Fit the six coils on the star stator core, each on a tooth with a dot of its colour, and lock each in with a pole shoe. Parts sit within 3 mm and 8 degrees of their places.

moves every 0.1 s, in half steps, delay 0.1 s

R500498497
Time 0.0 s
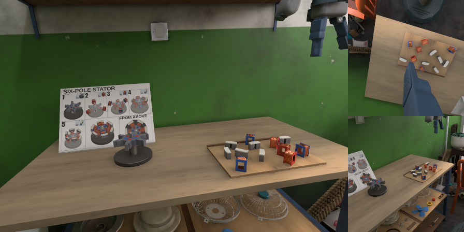C515 R616498403500600499401500485090e614390319

R500500497
R500508497e500512503
R499520499e500524503
R499532499e500536503
R499538499e499542504
R500548497e500546506
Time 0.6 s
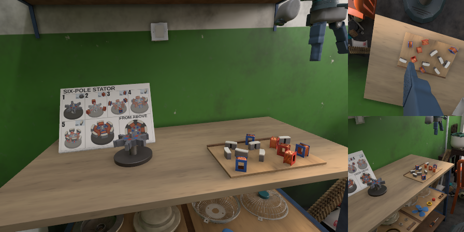C515 R616503403500600499401499485090e614395319

R500550497e500546506
R500546497e500546506
R500542497e500544503
R500538497e500544503
R499538499e500544503
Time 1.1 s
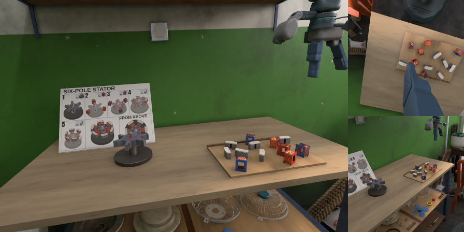C515 R617516403500600499401499485090e615407320

R499540499e500544503
R500542497e499544504
R500540497e500544503
R500540497e500544503
R499540499e500544503
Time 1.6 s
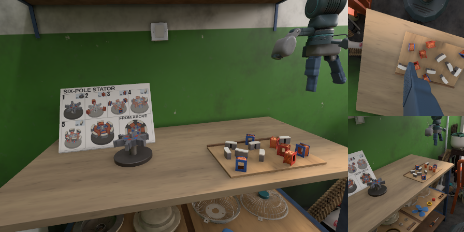C515 R617527403500600499401499485090e615418320

R499540499e500544503
R499540499e500544503
R500538497e500544503
R500540497e500544503
R500540497e500544503
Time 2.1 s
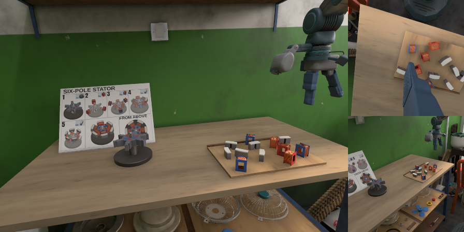C515 R616538403500600499401499485090e614429320

R500540497e500544503
R499536499e499544501
R499528499e499542499
R500516497e500528500
R500504497
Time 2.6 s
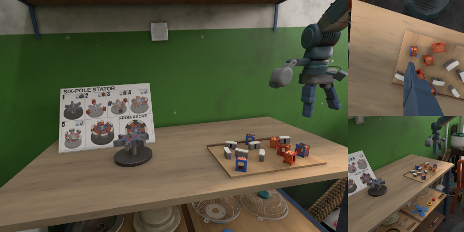C515 R616549403500600499401499485090e614441319

hold
hold
hold
hold
R490506501504490504488
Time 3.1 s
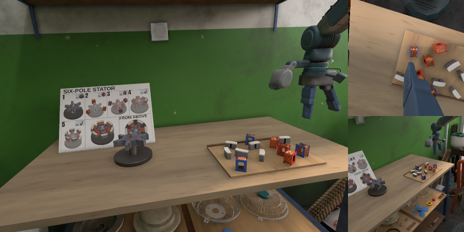C515 R616549403500600499401499485090e614442319

R479514507507478507475
R472520508510472507500
R469522508511472509466
R470522507513470510500
R472522508513470510492
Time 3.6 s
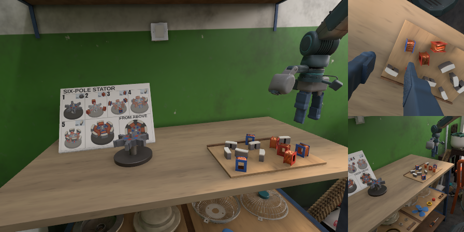C515 R610554405493600506406495465055e614442319

R472520508514472509500
R469522508514472509495
R469520508514470509500
R470522509514470506500
R472520508515472504500
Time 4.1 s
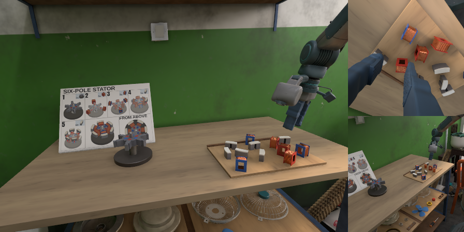C515 R602561408482597514420494440042e614442321

R470520507517472506500
R473518507515474507500
R479516507513480504497
R487508504507488502500
R494500500503496500497
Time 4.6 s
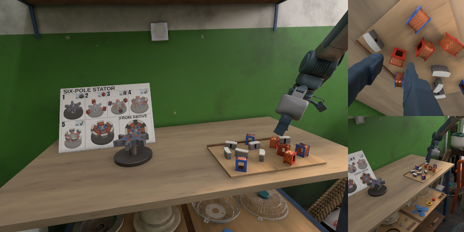C515 R596566411474594522436500423042e613444324

R499496499501500501497
hold
hold
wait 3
R499496496
hold
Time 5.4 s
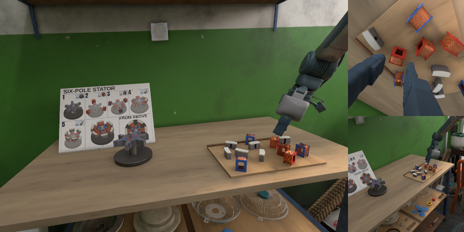C515 R595566411474594522436500423039e613444324

hold
hold
R496512507500504500500
R490526515500508500500
R488534517500508500500
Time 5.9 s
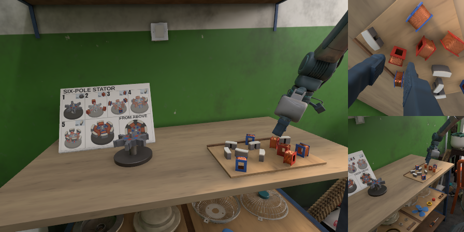C515 R595568412474594523435500424039e613444324

R489532511
R490530507
R491528506
R496516504
hold
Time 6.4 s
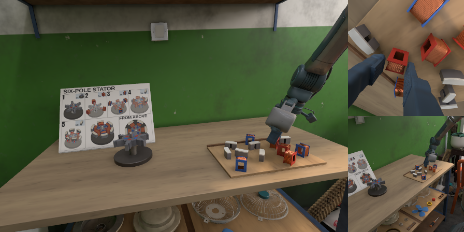C515 R592576415475594523433500426039e611448332

hold
R500498497500500500461
hold
hold
hold
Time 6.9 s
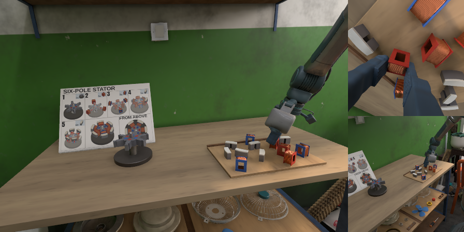C515 R592577415475594523433500426032e611448333

R500494497
R500478497
R499458499
R499440499
R500434497
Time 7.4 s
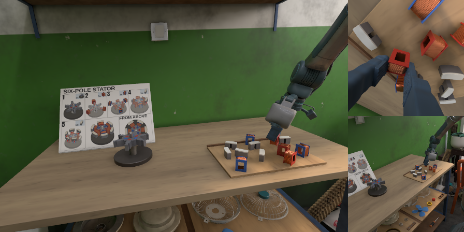C515 R592571415475594523433500426032e611447330

R501440499
R501454499
R500476500
R499490499
hold
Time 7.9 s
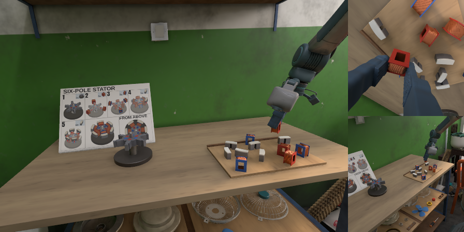C515 R592560415475594523433500426032e612443323

hold
B500501500
B500507500
B501519500
B502534500
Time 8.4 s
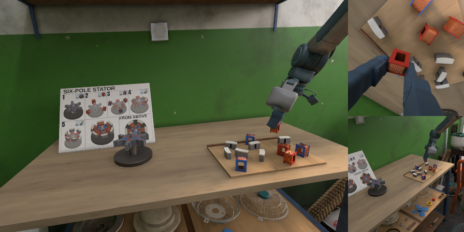C515 R591560415475594523433500426032e611443323

B502546500
B502555500
B502560500
B503562500
B503560500
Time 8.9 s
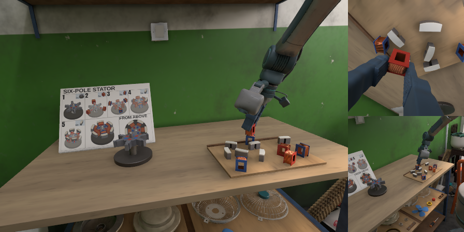C515 R566560412475594523433500426032e586443320

B502555500
B501546500
B501534500
B501521500
hold
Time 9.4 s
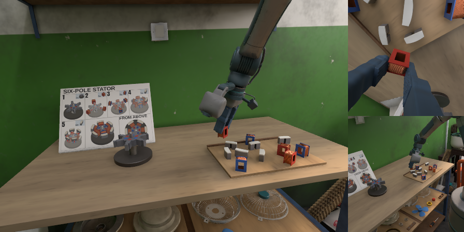C515 R539560409475594523433501426032e560443317

hold
hold
hold
hold
hold
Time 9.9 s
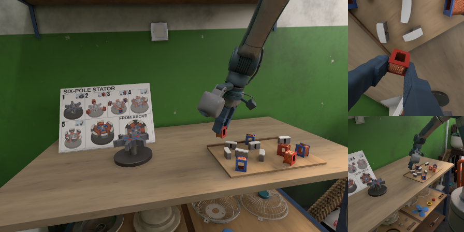C515 R538560409475594523433500426032e558443317

R479484498501500499500
R456470498504498496500
R434456498504498493500
R421448499504496493500
R411448500504496493500
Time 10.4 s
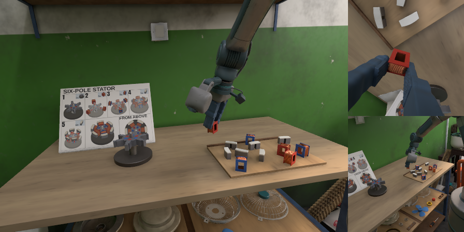C515 R528554409478594525434504425032e555442314

R408452500504494496500
R405458500503494497500
R404462499503494500500
R401470499501494501500
R400476497501494501500
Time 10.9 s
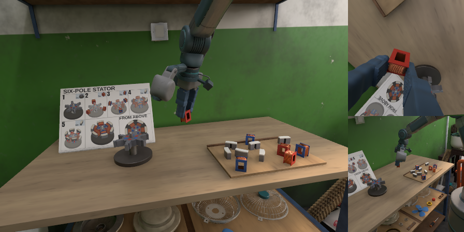C515 R503543410481595526438509422032e547442311

R398484499500494503500
R398488499499492504500
R397496497496492507500
R397500497497492508500
R400508497496492510500
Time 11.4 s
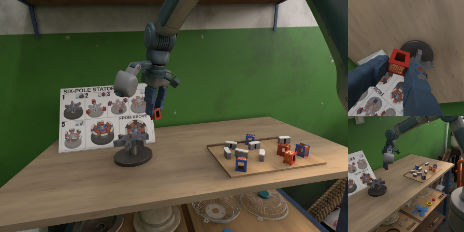C515 R475541410477595523442506419032e536446316

R405510497496492510500
R422512497496494510500
R445508498497496508500
R473502498
hold
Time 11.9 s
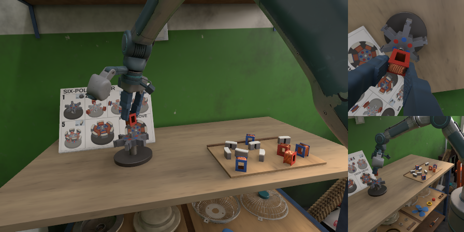C515 R455544410470594518446499416032e526453323

hold
hold
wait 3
R504496499
hold
hold
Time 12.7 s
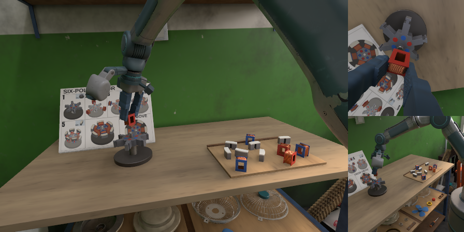C515 R454544410470593519446499416032e526453323

hold
R481500512
R460504528500498500500
R439512543
R429516550
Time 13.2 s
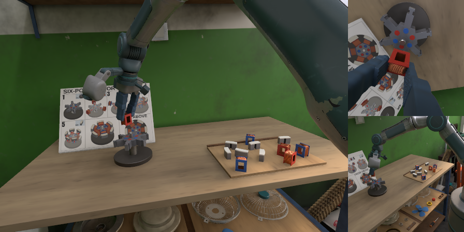C515 R450545413470594518447499415032e523457326

R434530544
R450546532
R474558517
R493560507
R503556500
